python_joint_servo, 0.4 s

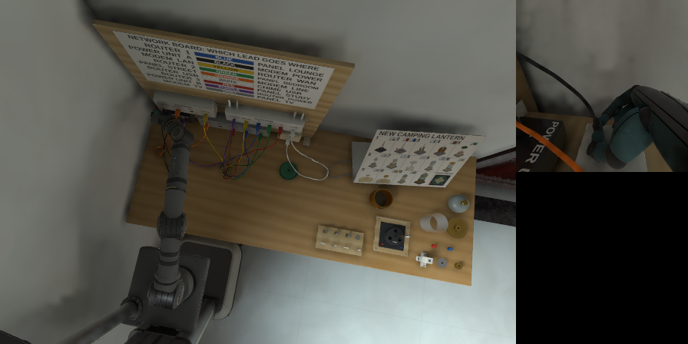R joints 1 56 15 48 -127 -44 51, 718 187 193, 69 17 -70, -3 98 21, 3, tips 13 26 91, 15 46 92, 5 38 53. Torso joints 504. Base. Camera 323 -265 1356, 19 2 -98, 18 -98 1
arm.servo_j([0.023, 0.972, 0.257, 0.831, -2.221, -0.762, 0.884])
arm.gripper.move(0.003)
arm.move_thumb(0.013, 0.026, 0.091)
arm.move_index(0.015, 0.046, 0.092)
arm.move_middle(0.005, 0.038, 0.053)
torso.move(0.504)
base.move(0.000, 0.000, 0.000)

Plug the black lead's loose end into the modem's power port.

arm.servo_j([0.013, 0.989, 0.243, 0.786, -2.233, -0.780, 0.912])
arm.gripper.move(0.000)
arm.move_thumb(0.014, 0.034, 0.088)
arm.move_index(0.018, 0.039, 0.088)
